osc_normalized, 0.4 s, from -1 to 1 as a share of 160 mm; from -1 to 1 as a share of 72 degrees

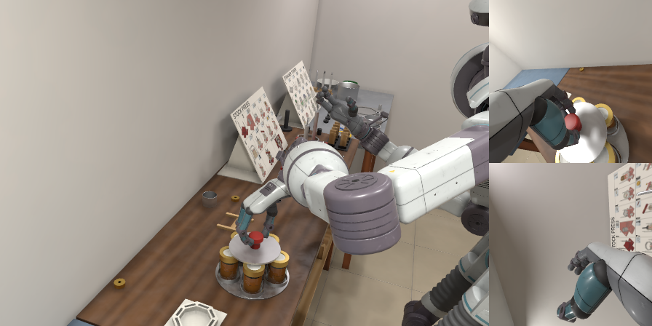R 496 -283 389, 24 66 71, 94 -35 1, 80, tips 21 7 153, 33 108 155, 9 108 155. L 582 281 138, 0 1 -100, -62 -79 0, 35, tips 22 -30 153, 34 -86 154, 9 -86 154. Base. Camera 307 1305 862, 27 -86 -43, -94 -33 7

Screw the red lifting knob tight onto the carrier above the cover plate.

[0.000, 0.000, 0.000, 0.000, 0.000, 0.000, -0.35, 0.000, 0.000, 0.000, 0.000, 0.000, 0.000, 0.000, 0.000, 0.000, 0.000, 0.003, -0.005, 0.000, 0.001, -0.212, 0.69, 0.007, -0.070, -0.018, -0.007, 0.015, -0.005, -0.006, 0.013, -0.007, 0.000, 0.000, 0.000]
